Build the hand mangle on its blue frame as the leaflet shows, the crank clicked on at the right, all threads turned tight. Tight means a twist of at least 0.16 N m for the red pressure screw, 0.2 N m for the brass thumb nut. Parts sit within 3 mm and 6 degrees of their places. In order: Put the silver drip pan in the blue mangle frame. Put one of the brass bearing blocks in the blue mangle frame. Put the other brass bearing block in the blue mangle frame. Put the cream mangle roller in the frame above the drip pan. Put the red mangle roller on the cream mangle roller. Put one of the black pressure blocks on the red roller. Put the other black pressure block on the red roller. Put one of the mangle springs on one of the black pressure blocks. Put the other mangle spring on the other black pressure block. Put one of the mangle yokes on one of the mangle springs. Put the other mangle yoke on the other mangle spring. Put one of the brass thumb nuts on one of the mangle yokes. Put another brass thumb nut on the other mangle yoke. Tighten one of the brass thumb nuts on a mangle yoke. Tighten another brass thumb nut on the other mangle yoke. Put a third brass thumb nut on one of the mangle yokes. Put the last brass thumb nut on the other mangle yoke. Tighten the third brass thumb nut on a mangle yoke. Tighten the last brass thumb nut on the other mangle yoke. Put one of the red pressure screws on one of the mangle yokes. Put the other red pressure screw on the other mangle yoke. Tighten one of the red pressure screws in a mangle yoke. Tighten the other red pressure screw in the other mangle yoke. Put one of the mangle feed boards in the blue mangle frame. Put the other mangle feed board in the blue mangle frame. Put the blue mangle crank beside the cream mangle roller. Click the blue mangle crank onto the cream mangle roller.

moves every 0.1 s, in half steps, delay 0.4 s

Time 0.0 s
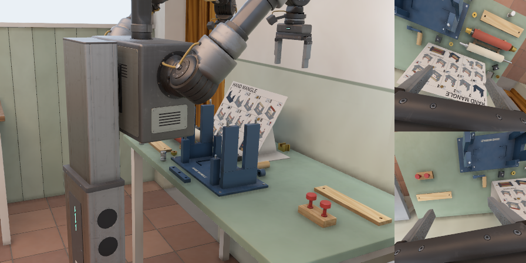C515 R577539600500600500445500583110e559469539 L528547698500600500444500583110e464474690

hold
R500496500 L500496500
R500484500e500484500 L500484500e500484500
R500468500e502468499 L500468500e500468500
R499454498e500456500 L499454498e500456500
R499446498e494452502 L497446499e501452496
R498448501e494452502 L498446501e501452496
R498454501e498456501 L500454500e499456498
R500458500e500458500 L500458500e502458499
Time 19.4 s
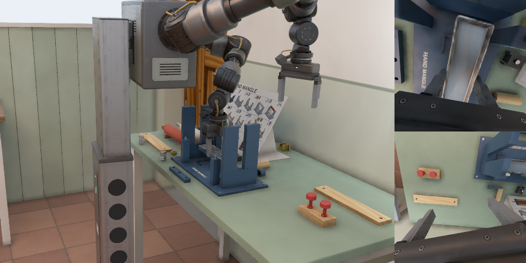C515 R581567581500600500429501571110e569475526 L522631639500600500590500544056e541536691

L497528465
L500528487
L499526498
L501520502e492526507
L498516501e491528510
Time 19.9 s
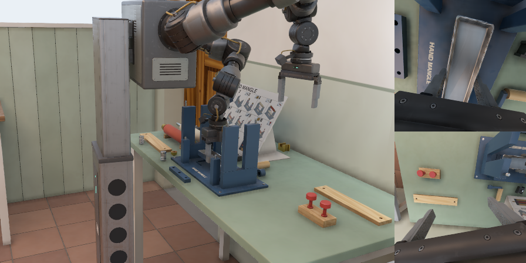C515 R581567581500600500429500571110e569475526 L521635630500600501590500544056e539540681

L500514500e492524509
Le496514506
hold
hold
hold
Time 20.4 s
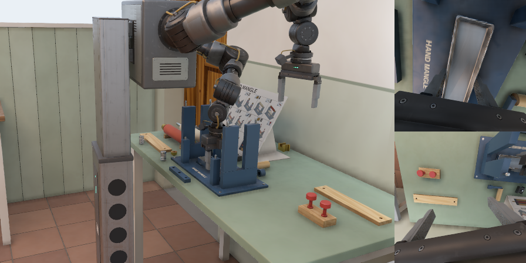C515 R581567581500600500429501571110e569475526 L521641629500600500590500544056e537547682

L498500501500500500510
hold
hold
L500500500
hold
L500498500
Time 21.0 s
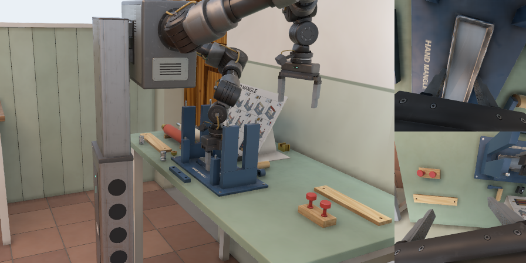C515 R581567581500600500429501571110e569475526 L521641629500600500590500544066e537547683

hold
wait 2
L500482500
L501462502500500500490
L503430509499500498500e520448514
L510404522497500499500e529404517
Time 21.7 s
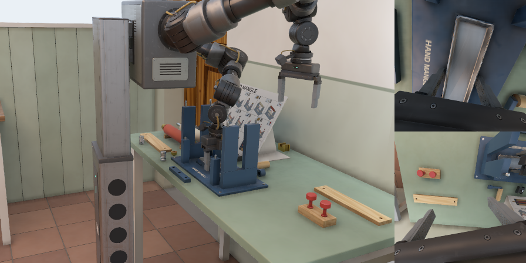C515 R581567581500600500429501571110e569475526 L521641629500600500590500544066e537547682

L517392543497500499500e529388543
L521392562497500499500e523372562
L527396578496500499500e512376585
L527404586496500499500
L529406590493500498500
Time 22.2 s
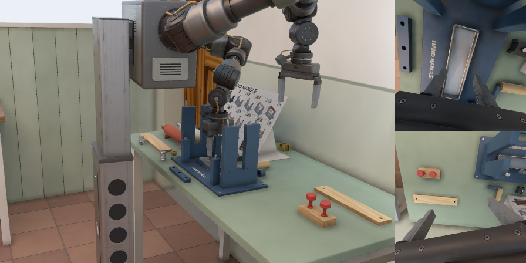C515 R581567581500600500429500571110e569475526 L523622634501600499590500544056e542530687

L527406590
L525406591495500498500
L522408590495500498500
L523410592495500498500
L523414598495500498500
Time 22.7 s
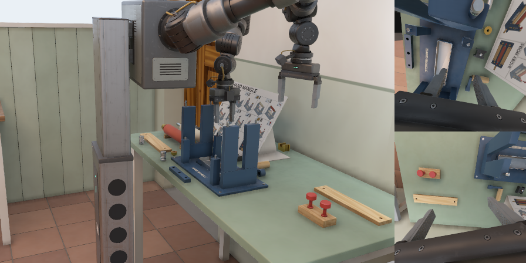C515 R581567582500600500429500571110e569475526 L531593658503600494590500544056e541503714

L520428607493500498500e407452623
L520446616493498498500e399472619
L519468623492498496500e395498612
L516486628492500496500e393518602
L512496629492500496500e393524589
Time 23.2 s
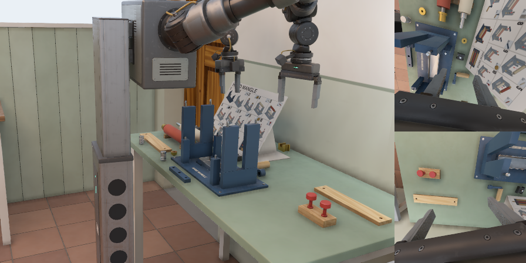C515 R581567581500600500429500571110e569475526 L536573681506599488590500544056e522486746

L509500630492500496500e393526577
L505500632494500496500e399526562
L502500630494500496500e404524552
L500500629494500496500e414522540
L495500628492500496500e422518531
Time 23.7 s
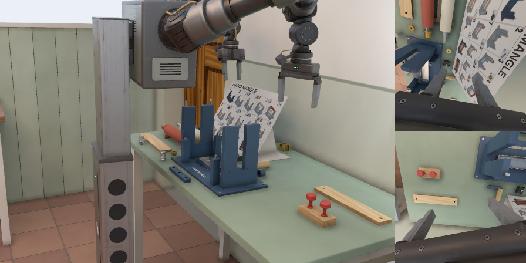C515 R581567582500600500429500571110e569475526 L540569718509598480590501545056e494489772

L491502628492498496500e432518523
L488508627494498496500e446516516
L486526621494500496500e462518511
L485546617494500496500
L484566607495500498500
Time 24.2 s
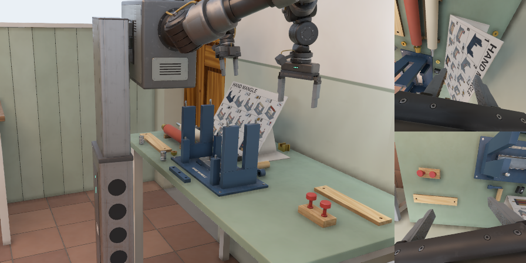C515 R581567582500600500429501571110e569475526 L539569752513595473589501545056e471495782

L484582601497500497500
L484590594497500497500
L480594591497500497500
L480598583497500497500
L483604573497500497500
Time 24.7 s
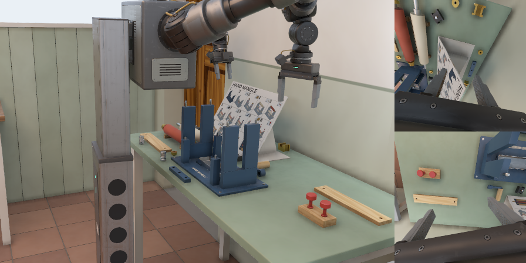C515 R581567582500600500429501571110e568475526 L535582779516593467589501545056e466503784

L487616560
L493620541
L496618520500500500500
L499606504
L503578497
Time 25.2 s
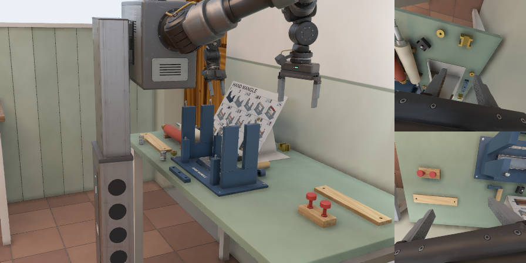C515 R581567582500600500429501571110e568475526 L530611801518591463589500545056e477517782

L504546494
L503522497
hold
hold
hold
